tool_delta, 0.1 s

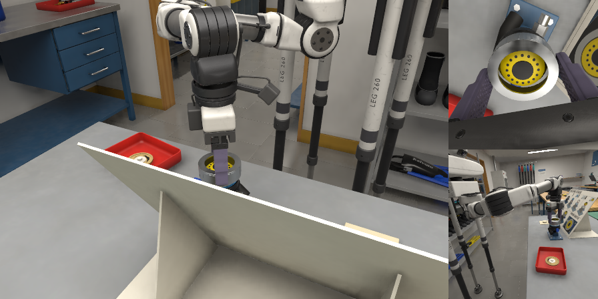R -18 348 508, 1 100 -1, 11 -1 -99, 74. Camera 462, -1 53 85, 100 3 0

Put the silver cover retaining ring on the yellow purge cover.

R499499505500500500491
